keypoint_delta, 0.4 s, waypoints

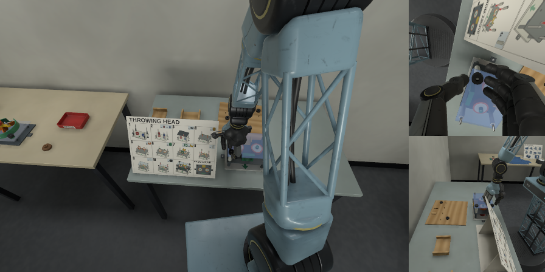R 128 740 499, 0 100 0, -20 0 98, 33, tips 0 -29 176, 30 27 178, 0 27 178, -30 27 178. Base. Camera 1713, 0 79 62, 100 0 0

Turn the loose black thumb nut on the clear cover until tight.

R500501500498500510503500491t500506500i500494500m500497500r500494500
